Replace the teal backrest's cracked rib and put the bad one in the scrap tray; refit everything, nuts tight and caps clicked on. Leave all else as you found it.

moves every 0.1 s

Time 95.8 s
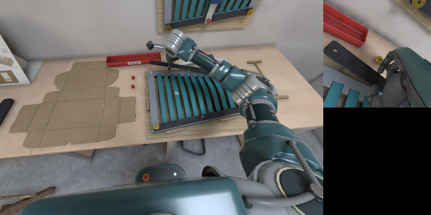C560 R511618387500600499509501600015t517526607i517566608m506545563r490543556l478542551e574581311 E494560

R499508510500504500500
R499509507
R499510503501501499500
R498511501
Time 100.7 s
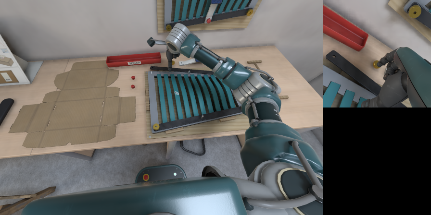C560 R511613386500600500497500600053t516499624i515591626m506543574r490540566l479539560e576578311 E494560

R503495475500474500500t500513500i500493499
R503497476500474500500t500512500i500490500
R503497476500474501500t500512500i500489500
R503498476500474501500t500511500i500488500
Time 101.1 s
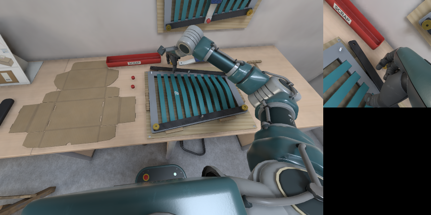C560 R513611376500600500461500592034t515514624i515581626m506543574r490540566l479539560e587578305 E494560

R504499475500474500500t500509500i500488500
R503499475500474500500t500508500i500489500
R503499475499474500500t500507500i500494500
R503500476499474500500t500503500i500496500
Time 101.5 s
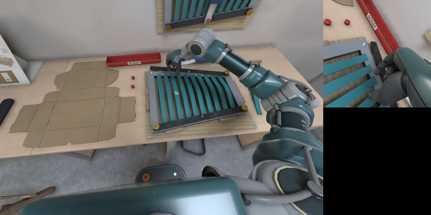C560 R514611368500600501434500575018t515523625i515568626m506543574r490540566l479539560e594576299 E494560

R503500476500474500500t500499500
R503501476500474500500t500504499i500494499m500500499r500500499l500500499
R504500476500474500500t500502500i499500500m500500501r500500501l501500500e509495493
R504501476499474500500m500500501
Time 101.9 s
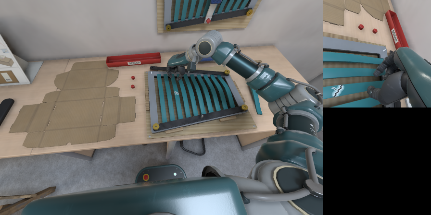C560 R516611357500600501410500543011t515527624i515564625m506543574r490540566l479539559e598575296 E494560

R503502476500474500500r500500501l500500501
R503503475500474500500i500501500
R503505475500474500500
R503508476499475500500
